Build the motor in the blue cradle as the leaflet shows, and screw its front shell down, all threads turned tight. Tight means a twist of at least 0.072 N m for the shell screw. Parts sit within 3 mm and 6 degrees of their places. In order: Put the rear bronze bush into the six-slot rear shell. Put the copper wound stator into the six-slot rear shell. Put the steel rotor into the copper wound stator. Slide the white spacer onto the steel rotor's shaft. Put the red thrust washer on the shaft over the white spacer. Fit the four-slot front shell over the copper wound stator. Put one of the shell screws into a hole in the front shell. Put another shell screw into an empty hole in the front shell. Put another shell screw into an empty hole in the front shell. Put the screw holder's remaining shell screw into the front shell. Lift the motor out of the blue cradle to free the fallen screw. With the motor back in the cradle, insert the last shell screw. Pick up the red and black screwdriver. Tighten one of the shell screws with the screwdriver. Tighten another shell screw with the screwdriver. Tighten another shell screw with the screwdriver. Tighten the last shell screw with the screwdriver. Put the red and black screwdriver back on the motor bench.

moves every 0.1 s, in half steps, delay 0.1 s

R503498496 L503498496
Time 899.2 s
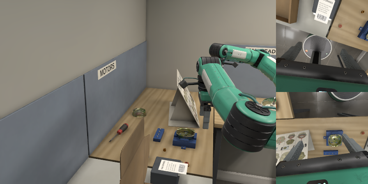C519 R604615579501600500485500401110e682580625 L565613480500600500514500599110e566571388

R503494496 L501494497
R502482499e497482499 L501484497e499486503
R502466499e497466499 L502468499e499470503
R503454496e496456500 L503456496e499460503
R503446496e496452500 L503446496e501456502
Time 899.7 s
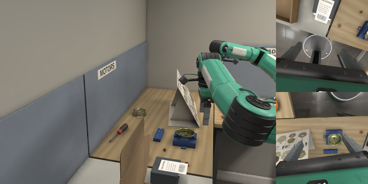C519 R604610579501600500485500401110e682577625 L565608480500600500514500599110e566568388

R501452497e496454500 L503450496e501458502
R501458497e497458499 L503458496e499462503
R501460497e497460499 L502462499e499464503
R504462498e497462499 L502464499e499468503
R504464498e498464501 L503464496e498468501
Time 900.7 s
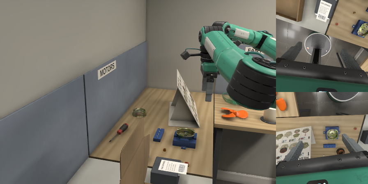C519 R604587579501600500485500401110e682554625 L565585480500600500514500599110e566545388

hold
hold
hold
hold
hold
B500499500
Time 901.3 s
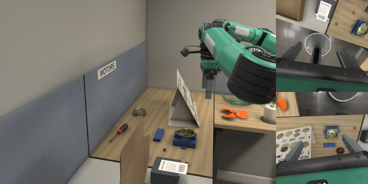C519 R604586579501600500485500401110e682550625 L565583480501600500514500599110e566542388

B502493502
B506484504
L502498504 B510474506
B514465508
B517457510
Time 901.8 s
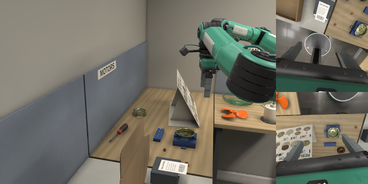C519 R601585585501600500487500401110e676550636 L563583486500600500513500599110e564542397

B520450512
B521445513
B523441514
B524439515
B524438515
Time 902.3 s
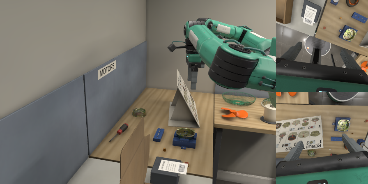C519 R589586609501600500491500400110e664550660 L556583508500600500509500600110e561542417

B524439515
B523442514
B521447513
B518452511
B515459509
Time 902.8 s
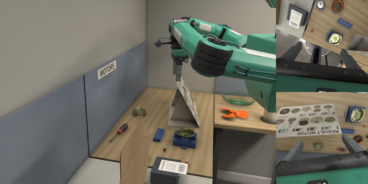C519 R572586638501600500496500400110e644550692 L545583535501600499503501600110e555541443

B512468508
B509477506
B505487503
hold
hold
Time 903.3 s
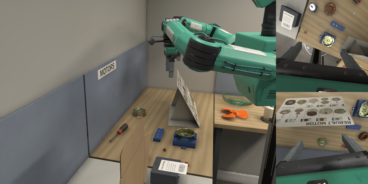C519 R564586651501600500499500400110e634550707 L539583548501600499501501600110e552541456

hold
hold
hold
hold
hold
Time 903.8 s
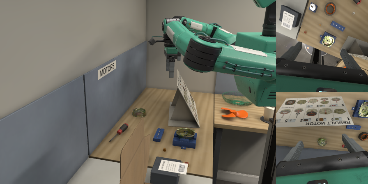C519 R564586651501600500499500400110e635550707 L539583547500600500501500600110e552541457

hold
E500501
E501514
E502538
E503562
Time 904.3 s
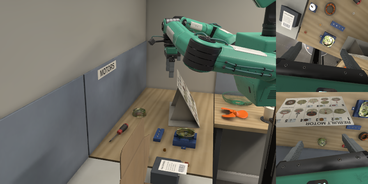C519 R564585651501600500499500400110e635550707 L539583547500600500501500600110e552541456

E503570
E502556
R503498497
hold
hold
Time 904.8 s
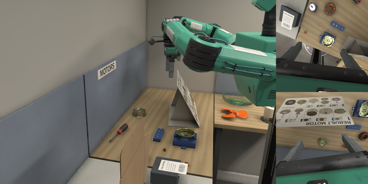C519 R564586651501600500499500400110e635550707 L539583548500600500501500600110e552541457

hold
hold
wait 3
Re499488498
hold
Re503478497
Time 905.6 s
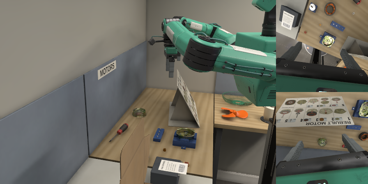C519 R564586651501600500499500400110e635549707 L539583548500600500501500600110e552541457

hold
Re505474496
Re505472496
Re505476496
R504498499
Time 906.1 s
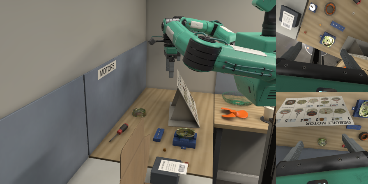C519 R564586651501600500499500400110e637544707 L539583548500600500501500600110e552541457

hold
hold
hold
R504512474500502500460e484490497 L512506473500500500460
R507528448500506500460e468486493 L525512446500500500460
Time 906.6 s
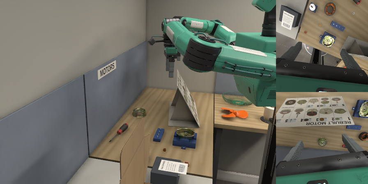C519 R564586651501600500499500400110e637544707 L539583547500600500501500600108e552542457

R509540424500508500460e455480489 L534518420500500500460
R511546408500508500477e441478485 L539522404500500500474
R510550405500508500500e424480478 L542526401
R510554407501508502500e417488476 L543526403
R510554407499508503500e410486468 L541524403500500500500
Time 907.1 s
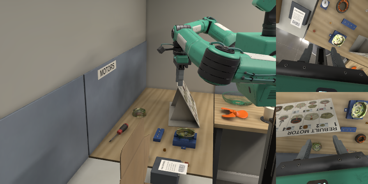C519 R566599629501600501491501400060e624538703 L549589524500600500501500600050e560546436

R510554407498508501500 L541522403
R510552407498510501500 L543524403
R510552405498510501500 L542524401
R508552405500508500500e389474422 L542524401
R508552407501508502500e390480411 L542524401
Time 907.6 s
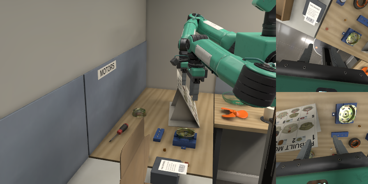C519 R568614603501600500483500401060e597532690 L560596498500600500501500600050e578553411

R508552407499510503500e397492405 L542524401
R509552409498510501500 L543524403
R508554412500508500500 L541524405
R507556416501508502500 L541524405
R506562431499508503500e434536416 L542526407
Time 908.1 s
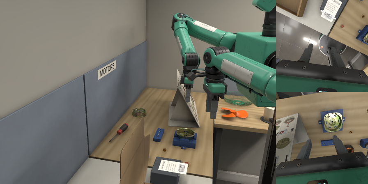C519 R570630576500600501474501403060e565533658 L572604468500600500501500600050e617560388

R506566452e452542433 L540526414
R505562475498502501500e468542458 L528532441
R502552493 L514538470
R501530502 L506526492
hold
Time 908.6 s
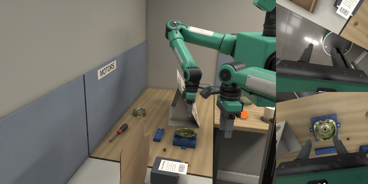C519 R571645569500600500472500404060e557542648 L578613454500600500501500600050e637562384

hold
hold
hold
hold
R501498504 L502496506
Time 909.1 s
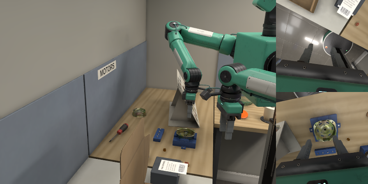C519 R571645568500600500472500404060e556543647 L578613454500600500501500600050e638562384

R502498506
hold
hold
R503498501
hold
R492506494500500500468
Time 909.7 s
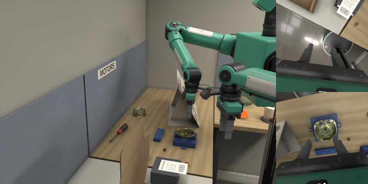C519 R571645569500600500472500404060e557543648 L578613454500600500501500600050e638562384

R473518479
R451532463
R432542452 L501498502
R424548446e476538445
R423550442e477538440
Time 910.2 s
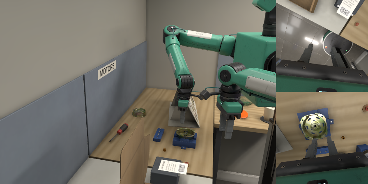C519 R558653560500600501472501404028e553548640 L578613454500600500501500600050e638562384

R423550442498502501500
R424550444
R435554453
R451558465
R471556480
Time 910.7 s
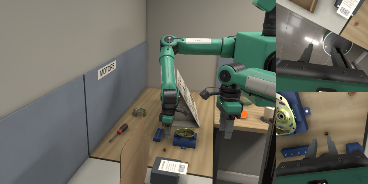C519 R538670544501600500471501404028e548564622 L578613454500600500501500600050e638562384

R489548493
R498532501
R503514501
hold
hold
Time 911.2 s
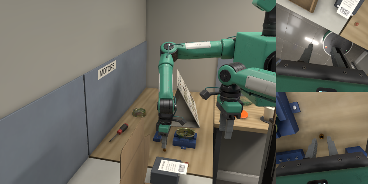C519 R536677543500600500471500404028e547570619 L578612454500600500501500600050e638562384

hold
R501500504
R503502503
R505504503
R504506501
R504508501
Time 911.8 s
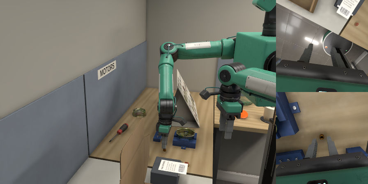C519 R536678543500600500471500404028e547570619 L578613454500600500501500600050e638562384

R505510503
R503510503
R503510501
R501510502
R501508502
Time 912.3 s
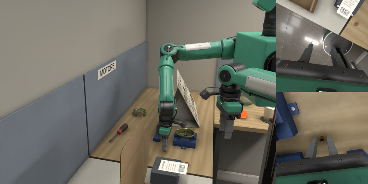C519 R537681543500600500471500404028e548572619 L578613454500600500501500600050e638562384

R503508501
R503510501
R503510503
R503510503
R503508501e500504492
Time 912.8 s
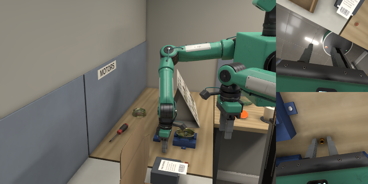C519 R537684543500600500471500404028e548575618 L578613454500600500501500600050e638562384

R503498501e500500500
hold
hold
R501498502
hold
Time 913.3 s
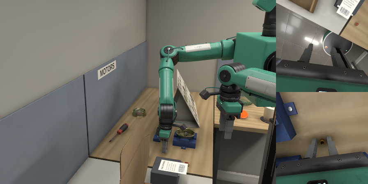C519 R537684544500600500471500404028e548575618 L578613454500600500501500600050e638562384

hold
R503492501
R501486502
R501488502
hold
hold
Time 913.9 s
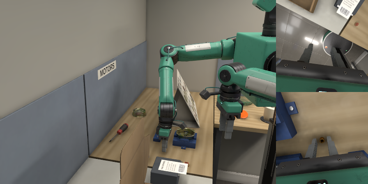C519 R537683543500600500471500404028e548573619 L578613454500600500501500600050e638562384

R503498501500500500472
hold
hold
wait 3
R504476505
R509452510
